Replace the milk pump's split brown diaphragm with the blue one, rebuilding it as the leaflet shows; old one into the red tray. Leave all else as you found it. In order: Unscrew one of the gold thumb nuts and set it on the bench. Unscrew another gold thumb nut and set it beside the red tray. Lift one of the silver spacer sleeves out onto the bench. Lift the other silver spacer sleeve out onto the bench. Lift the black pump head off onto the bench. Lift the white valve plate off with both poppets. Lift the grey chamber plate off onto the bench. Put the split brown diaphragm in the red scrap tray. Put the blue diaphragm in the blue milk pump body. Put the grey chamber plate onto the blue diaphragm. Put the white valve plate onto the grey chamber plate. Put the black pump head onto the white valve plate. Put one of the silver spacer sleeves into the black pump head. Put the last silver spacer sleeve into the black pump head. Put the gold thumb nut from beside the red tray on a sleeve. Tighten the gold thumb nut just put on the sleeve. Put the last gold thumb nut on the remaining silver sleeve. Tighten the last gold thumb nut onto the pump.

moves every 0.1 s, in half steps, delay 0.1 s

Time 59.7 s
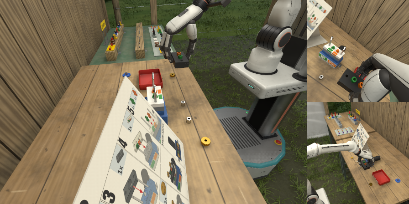C539 R524569411499600500401499489051t521528676i530600678m505599678r482599672l461597655e649478455

R513600520
R506598508
R502592504
R501574502
R501554502
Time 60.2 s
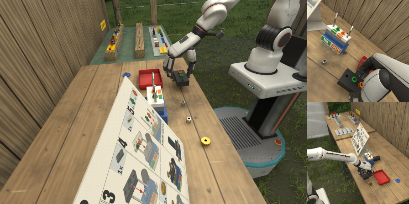C539 R527595415501600500401501489051t521528676i530600678m505599678r482599672l461597655e644479453

R501534502
R503522501
hold
R501500502
R501500502
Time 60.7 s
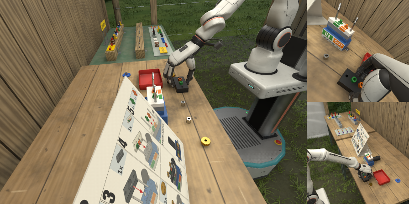C539 R527603415500600500401500489051t521528676i530600678m506599678r482598672l461597655e639479451

hold
Rt500517497i499490498m500496499
Rt500506499i500496499m500499499r500499500
R501498502t500499500i500501500m500501500r500501500l500501500
Rt500499500i500501500m500501500r500502500l500502500
Rt500499500i500502500m500502500r500502500l500503500
R500496500t500498500i500502500m500503500r500503500l500503500
Rt500495500i500507500m500507500r500507500l500507500
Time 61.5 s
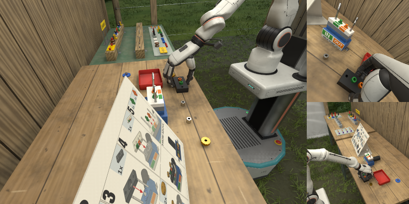C539 R526603415500600500401500489055t521525677i530602678m505601678r482600672l461599655e639479451

R501496502t500491500i500511500m500511500r500513500l500516500
Rt500495500
Rt500499500
Ri500501500l500503500
R502496499
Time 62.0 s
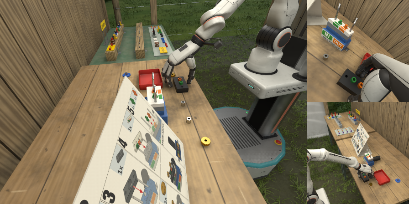C539 R526602415500600500401500489073t521519677i530613678m505613678r482614672l461616655e639479451

R502480499
R501458502
R501432502
R500414500
R498402496
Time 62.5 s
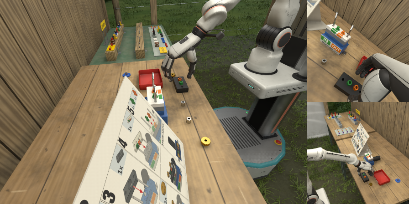C539 R526591415500600500401500489073t521519677i530613678m505613678r482614672l461617655e644479453

R496400491
R485406476
R474414461
R463430442
R456448430
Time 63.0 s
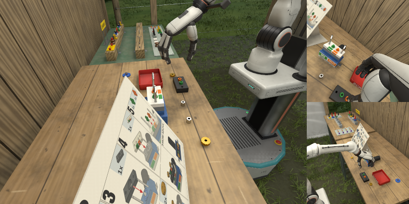C539 R522566408500600500401500489073t521519677i530613678m505613678r482614672l461617655e649478455

R452464423
R449470420
R448472418
R448472418
R449472420
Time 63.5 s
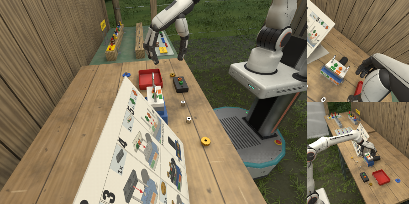C539 R508557386501600501401501489073t521519677i530613678m505613678r482614672l461617655e632481445

R452478421
R454502426
R460534435
R475568463
R492586486
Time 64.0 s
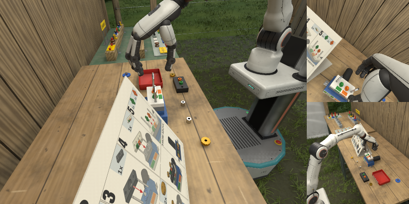C539 R495559366501600501401501489073t521519677i530613678m505613678r482614672l461617655e615490432

R501586502
R504574505t500503500i500497500m500497500r500497500l500499500
R502556505t500506500i500495500m500495500r500495500l500497500
R502536505i500495500m500495500l500497500
R502516505t500504500i500494500m500495500r500495500l500497500
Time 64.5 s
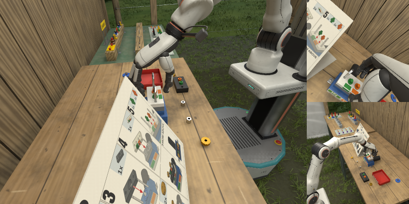C539 R495579365500600500401500489065t521523677i530610678m505609678r482610672l461615655e612493429

R502504504t500504500i500494500m500495500r500495500l500497500
Ri500494500m500495500r500495500l500497500
Rt500504500i500494500m500495500r500495500l500496500
Rt500499500i500499500m500495500r500495500
Rm500495500r500495500l500496500
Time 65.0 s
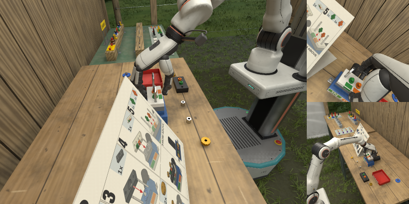C539 R495580365500600500401500489054t521527677i530602679m505602678r482603672l461610655e612493429

Rt500505499i500496499m500500499r500494500l500493500
Rt501512498i500493498m500500499l500490500
Rt501517497i500491498m500498499r501499500
Rm500497499r501498499
Ri499491499
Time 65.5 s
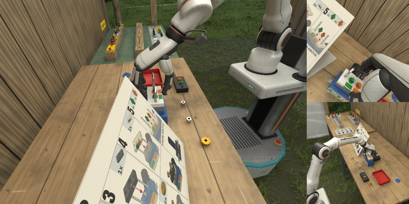C539 R495581365500600500401500489052t522528676i530601678m505601678r482599673l461599655e612493429

hold
Rr500498500
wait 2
R501494502
R501490502
R503482503
R503472503
